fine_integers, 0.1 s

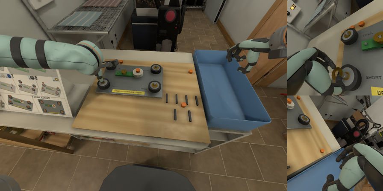R 527 -253 184, 0 0 -100, 94 34 0, 22, tips 13 16 90, 14 63 91, 5 37 62. L 517 262 82, 0 0 -100, -77 -64 0, 12, tips 14 -22 91, 14 -55 92, 5 -38 54. Base. Head 7 42. Camera 195 10 445, 56 9 -82, 12 -99 -3
52706,-25306,18419,-18065,-25686,-25,2159,1330,1560,9048,1385,6301,9136,506,3656,6241,51733,26177,8231,-28406,13326,-48,1167,1431,-2215,9073,1443,-5518,9166,538,-3766,5405,0,0,0,1272,7303

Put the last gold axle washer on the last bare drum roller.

52720,-25312,18404,-18061,-25682,-44,2152,1335,1593,9051,1386,6312,9141,507,3668,6203,51900,26164,8170,-28402,13331,-42,0,1429,-2495,8930,1538,-5200,9018,538,-3768,5397,-1,-2,-2,1269,7305
